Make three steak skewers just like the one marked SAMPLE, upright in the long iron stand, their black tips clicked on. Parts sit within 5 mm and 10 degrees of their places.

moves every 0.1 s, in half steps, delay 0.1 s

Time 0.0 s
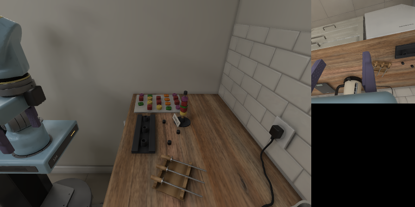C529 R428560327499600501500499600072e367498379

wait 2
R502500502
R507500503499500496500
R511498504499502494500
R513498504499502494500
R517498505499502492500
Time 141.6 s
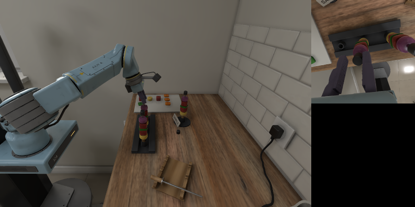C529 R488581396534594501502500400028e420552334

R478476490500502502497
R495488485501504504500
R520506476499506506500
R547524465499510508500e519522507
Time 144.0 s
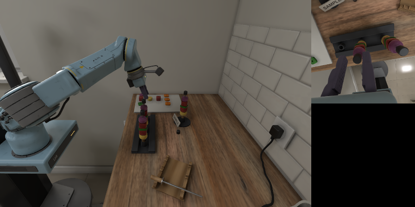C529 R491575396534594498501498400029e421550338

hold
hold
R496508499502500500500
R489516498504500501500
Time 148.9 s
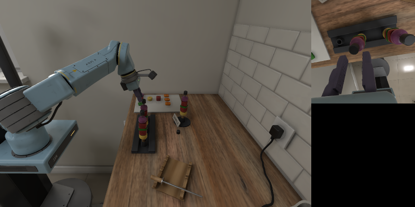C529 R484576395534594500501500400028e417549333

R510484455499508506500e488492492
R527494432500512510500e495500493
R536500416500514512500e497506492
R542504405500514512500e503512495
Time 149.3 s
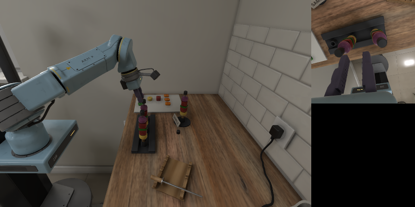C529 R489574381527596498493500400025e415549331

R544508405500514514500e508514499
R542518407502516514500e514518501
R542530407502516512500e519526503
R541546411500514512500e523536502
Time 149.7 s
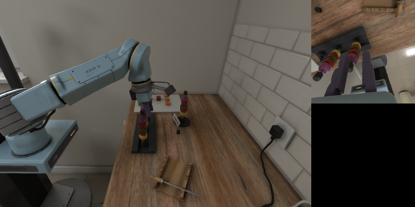C529 R497577362518598498482501402025e417552331

R537556420500514512500e527542503
R535566423502514510500e529548503
R533570425502512510500e530552507
R534572429502512510500e533552514
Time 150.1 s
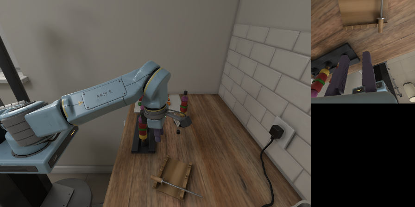C529 R506591342508600498471500404025e424563332

R533570433503512508500e538550522
R528562440503510508500
R525552449501508506500
R520540462501506504500
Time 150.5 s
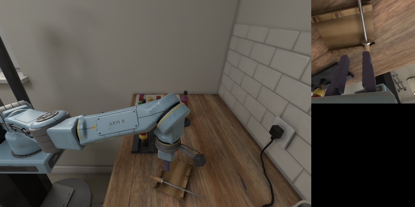C529 R513605329502600500464501407025e433573339

R513530471501504504500
R509516484498502502500
R506506497
hold
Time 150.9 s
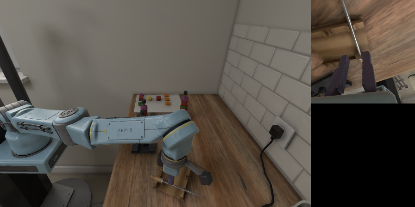C529 R515609325500600500462500408025e439576348

hold
hold
hold
R500508502
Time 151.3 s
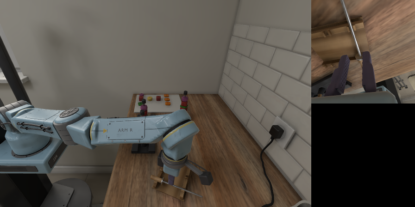C529 R515609325500600500462500408025e438576348

R501518504
R501530504
R503538508
R503536508
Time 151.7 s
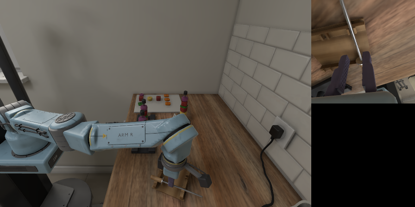C529 R515615326500600500462499408025e436579343

R503528508
R503522506
R503516504
R500508502
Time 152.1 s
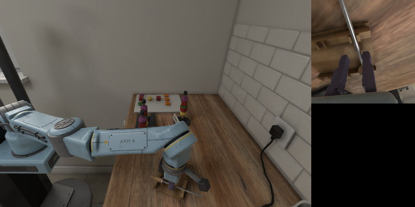C529 R516621327500600500462500408025e436581341

hold
hold
R500500500500500500475
hold
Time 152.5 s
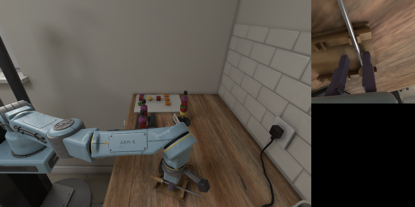C529 R515621327500600500462500408023e436582341

R500500500
hold
hold
hold
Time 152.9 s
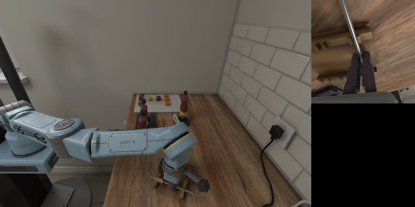C529 R515621327500600500462500408004e436582341

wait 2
R498488500
R496472501
R494452503
R491444506500500498500
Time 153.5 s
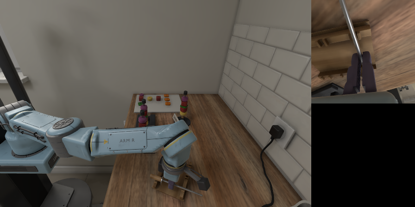C529 R515617327500600500462500408004e436578341

R483456507499500494500
R475474507497500492500e456488437
R471484509496498491500
R466488514496496487500
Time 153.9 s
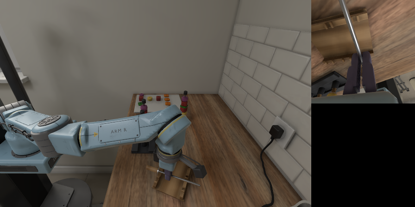C529 R511608329504600498462499408004e427574330

R458490516495498485500
R454490518495498485500
R453490521495496483500
R445490522492496479500e431498443
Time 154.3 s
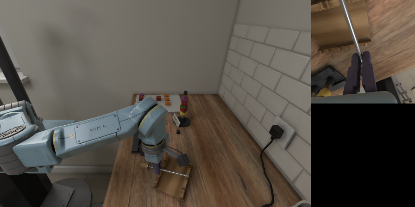C529 R503606332514599494464500407004e416572320

R437486523492496477500e425498444
R430484529492496475500e424496449
R425482534491494471500e420496451
R424484540490494469500e426500458
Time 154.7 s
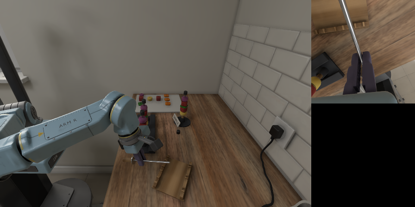C529 R487603339535593487467499406004e396571305

R431484549490494467500e438500468
R444486563490494465500e460502481
R462488574490494465500e489498496
R479490585490492465500e514492508
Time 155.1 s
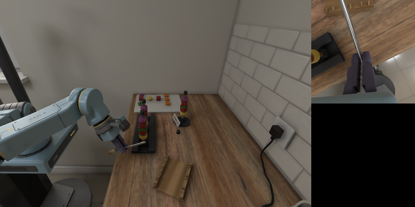C529 R473600351558580483471500404004e387571301

R492492595490492465500e538488522
R500494602491494463500e559486534
R504494603491494463500e571482546
R504494603492494465500e579478557
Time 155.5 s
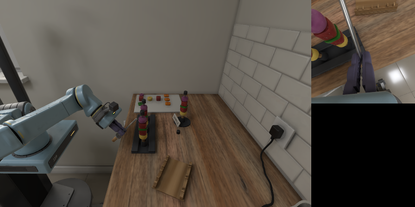C529 R472598372578560481476500403004e399567308

R504494603492494465500e586476570
R506492604494492465500e588476584
R515492605493492463500e590482596
R526494603493494463500e591500602
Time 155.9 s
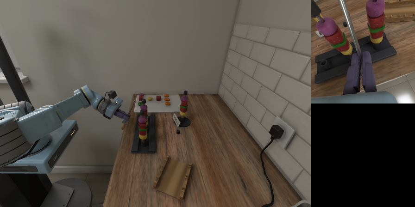C529 R473596394592535483482500402004e418562326

R542494600494494465500e587522598
R551494592494494468500e573530591
R554496578495496472500e556530577
R550496562496496478500e540530556
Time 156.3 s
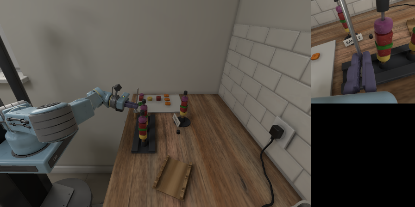C529 R483595415598510486486500401004e435568346

R536498542498496486500e525520536
R520500521501498492500e512508520
R509500506
hold
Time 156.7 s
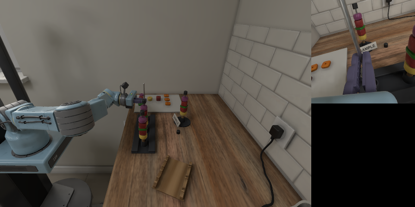C529 R490595423599500488488500401004e439570351

hold
R501504492
R500510486
R499514484
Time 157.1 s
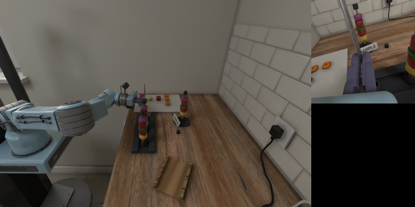C529 R490595422599500488488500401004e438571350

R500516490
R501516496e503522493
R502518500e507536493
R500522500e507542495
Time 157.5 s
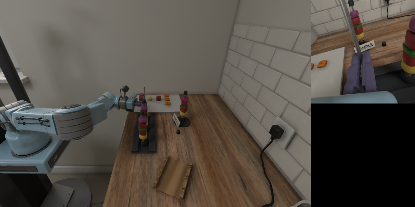C529 R490599421599500488488500401004e439575348

R500524500e507544493
R500524500498500500500e505540495
R500518498e503536493
R500512500e502522498
